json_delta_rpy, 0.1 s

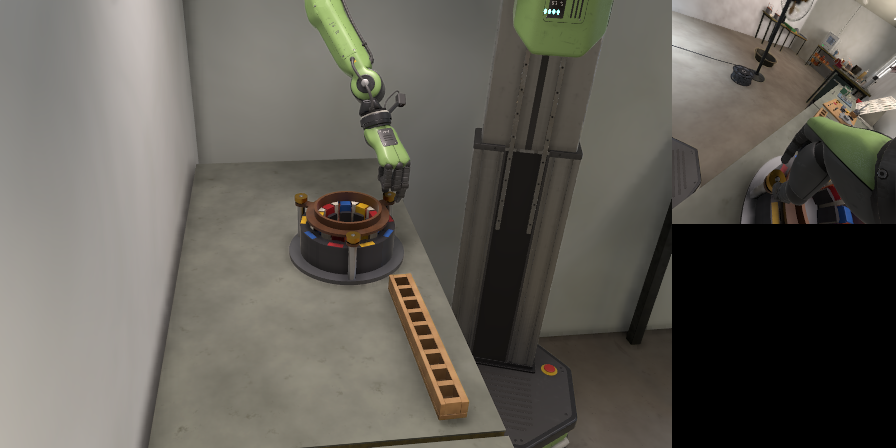R 275 -290 120, -2 -1 -100, 78 62 -2, 16, tips 12 25 124, 15 70 125, 7 43 74, -10 40 66. Base. Camera 1453 -149 725, -84 -19 -50, -23 97 2

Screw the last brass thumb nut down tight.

{"arm": {"position": {"x": 0.4, "y": -1.2, "z": -1.2}, "rotation": {"roll": 0.5, "pitch": -0.2, "yaw": 0.0}, "grip": 0.38, "thumb": {"thumb_x": 1.7, "thumb_y": -1.4, "thumb_z": -0.3}}}
